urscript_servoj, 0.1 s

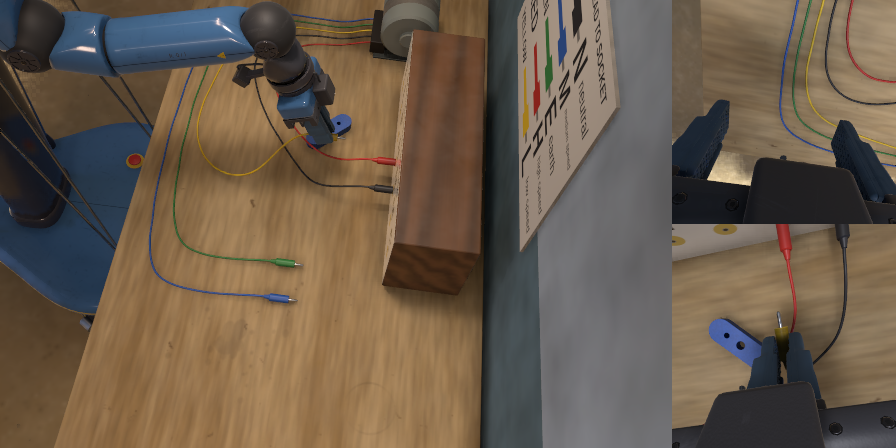R joints -6 15 87 -3 -80 7, 607 -169 85, 37 -1 -93, -1 -100 0, 11. L joints -9 9 106 0 -115 9, 474 156 131, 0 0 -100, 0 -100 0, 94. Torso joints 793. Camera 651 -815 966, -1 48 -88, 99 11 5
servoj([-0.1080, 0.2567, 1.5143, -0.0480, -1.3917, 0.1181]) # right
rq_move(226) # right
servoj([-0.1500, 0.1617, 1.8428, -0.0008, -2.0047, 0.1496]) # left
rq_move(0) # left
set_torso([0.793])

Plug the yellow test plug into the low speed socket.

servoj([-0.1923, 0.3334, 1.3922, -0.0763, -1.3502, 0.2044]) # right
rq_move(255) # right
servoj([-0.1494, 0.1623, 1.8415, 0.0000, -2.0042, 0.1494]) # left
